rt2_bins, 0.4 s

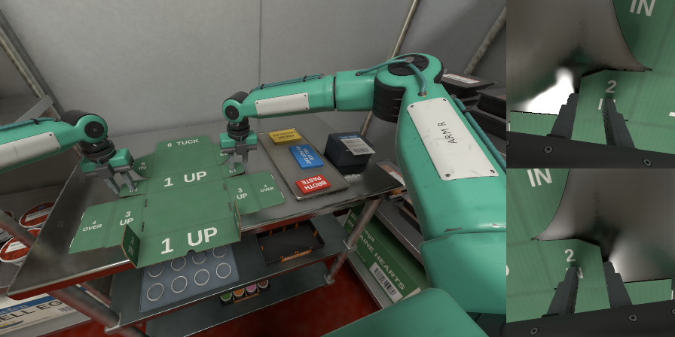R 665 -143 25, 0 5 -100, -2 -100 -5, 32. L 672 214 22, -1 -4 -100, -3 -100 4, 31. Base. Head -18 40. Camera 138 -25 468, 73 -24 -65, -31 -95 0

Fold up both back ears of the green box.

0 128 153 162 143 127 129 186 127 103 162 113 127 128 186 128 128 128 128 128
